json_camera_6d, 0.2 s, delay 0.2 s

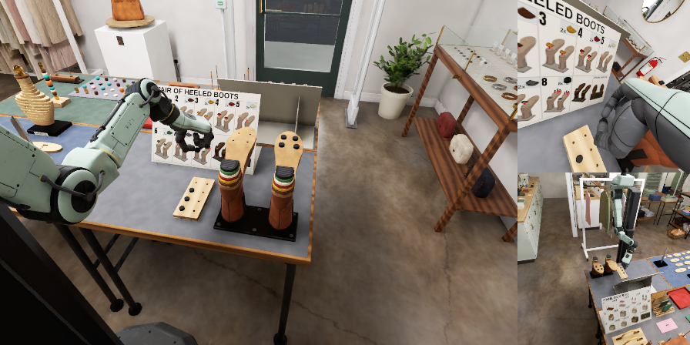R -201 -75 940, -1 75 66, 90 -28 33, 4, tips 22 37 129, 25 68 132, 8 54 76, -14 52 67. Base. Camera 714, 1 -76 -65
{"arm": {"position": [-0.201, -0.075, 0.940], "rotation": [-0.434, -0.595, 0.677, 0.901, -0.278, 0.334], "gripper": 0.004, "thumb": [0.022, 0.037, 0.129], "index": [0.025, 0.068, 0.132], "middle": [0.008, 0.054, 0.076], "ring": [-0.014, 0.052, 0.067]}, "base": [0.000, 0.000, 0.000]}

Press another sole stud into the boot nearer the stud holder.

{"arm": {"position": [-0.184, -0.121, 0.904], "rotation": [-0.422, -0.594, 0.685, 0.907, -0.267, 0.327], "gripper": 0.000, "thumb": [0.023, 0.047, 0.125], "index": [0.026, 0.059, 0.126], "middle": [0.008, 0.053, 0.077], "ring": [-0.014, 0.052, 0.067]}, "base": [0.000, 0.000, 0.000]}
